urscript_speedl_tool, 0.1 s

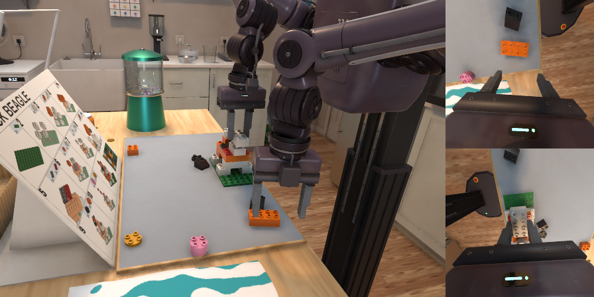R 54 280 722, 0 100 0, -97 0 -26, 30. L 123 334 475, 0 100 0, 100 0 1, 76. Base. Camera 410, 2 41 91, 100 -5 0

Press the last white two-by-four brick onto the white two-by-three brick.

speedl(in_tool([-0.003, 0.001, 0.007, 0.00, 0.00, 0.00]), a=5) # right
rq_move(255) # right
speedl(in_tool([0.000, 0.000, 0.000, 0.00, 0.00, 0.00]), a=5) # left
rq_move(78) # left
set_base([0.000, 0.000, 0.00])
